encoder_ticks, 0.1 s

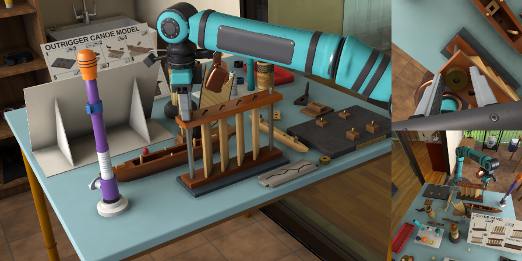R joints -56 9 71 0 99 160, 445 560 222, 0 0 -100, 97 -25 0, 39. Camera -693 697 724, 89 -12 -44, -17 -98 -7
1415,2155,2857,2047,3178,3871,39

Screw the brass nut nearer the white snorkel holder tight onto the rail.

1415,2155,2857,2047,3178,3728,39
